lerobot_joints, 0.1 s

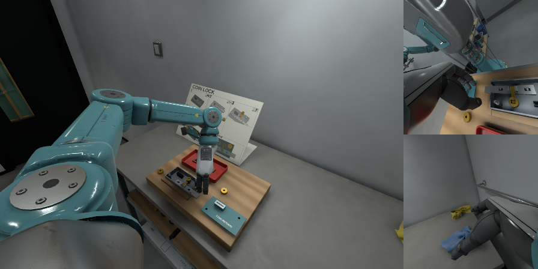R joints -3 26 29 140 61 -70 52, 425 -269 226, 36 77 -53, 92 -38 6, 96, tips 15 -12 123, 21 106 124, 4 106 125. L joints 91 75 -100 93 -58 88 65, 360 396 101, 0 0 -100, 60 80 0, 32, tips 15 -22 125, 24 -70 126, 6 -69 125. Torso joints 295. Base. Head 55 34. Camera 124 72 569, 48 68 -55, 82 -58 0
{"right_j1.pos": -2.9, "right_j2.pos": 26.1, "right_j3.pos": 29.0, "right_j4.pos": 140.2, "right_j5.pos": 61.0, "right_j6.pos": -69.9, "right_j7.pos": 51.6, "right_grip.pos": 100, "right_thumb_x.pos": 15.0, "right_thumb_y.pos": -12.0, "right_thumb_z.pos": 123.1, "right_index_x.pos": 21.2, "right_index_y.pos": 105.6, "right_index_z.pos": 124.3, "right_middle_x.pos": 4.0, "right_middle_y.pos": 106.3, "right_middle_z.pos": 125.3, "left_j1.pos": 90.8, "left_j2.pos": 75.2, "left_j3.pos": -99.6, "left_j4.pos": 92.5, "left_j5.pos": -58.0, "left_j6.pos": 88.0, "left_j7.pos": 65.0, "left_grip.pos": 33, "left_thumb_x.pos": 14.9, "left_thumb_y.pos": -22.5, "left_thumb_z.pos": 124.5, "left_index_x.pos": 23.9, "left_index_y.pos": -69.5, "left_index_z.pos": 125.5, "left_middle_x.pos": 6.0, "left_middle_y.pos": -69.4, "left_middle_z.pos": 125.1, "t1.pos": 294.7, "forward.pos": 0.0, "left.pos": 0.0, "turn_left.pos": 0.0, "pan.pos": 54.6, "tilt.pos": 33.7}

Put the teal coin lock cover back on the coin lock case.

{"right_j1.pos": -3.0, "right_j2.pos": 26.1, "right_j3.pos": 29.0, "right_j4.pos": 140.1, "right_j5.pos": 61.0, "right_j6.pos": -69.9, "right_j7.pos": 51.6, "right_grip.pos": 100, "right_thumb_x.pos": 15.0, "right_thumb_y.pos": -12.0, "right_thumb_z.pos": 123.1, "right_index_x.pos": 21.2, "right_index_y.pos": 105.6, "right_index_z.pos": 124.3, "right_middle_x.pos": 4.0, "right_middle_y.pos": 106.3, "right_middle_z.pos": 125.3, "left_j1.pos": 90.7, "left_j2.pos": 71.2, "left_j3.pos": -99.2, "left_j4.pos": 93.5, "left_j5.pos": -59.9, "left_j6.pos": 90.8, "left_j7.pos": 61.8, "left_grip.pos": 26, "left_thumb_x.pos": 15.4, "left_thumb_y.pos": -26.4, "left_thumb_z.pos": 123.5, "left_index_x.pos": 23.9, "left_index_y.pos": -68.9, "left_index_z.pos": 125.0, "left_middle_x.pos": 6.0, "left_middle_y.pos": -67.5, "left_middle_z.pos": 124.5, "t1.pos": 294.7, "forward.pos": 0.0, "left.pos": 0.0, "turn_left.pos": 0.0, "pan.pos": 54.5, "tilt.pos": 33.7}
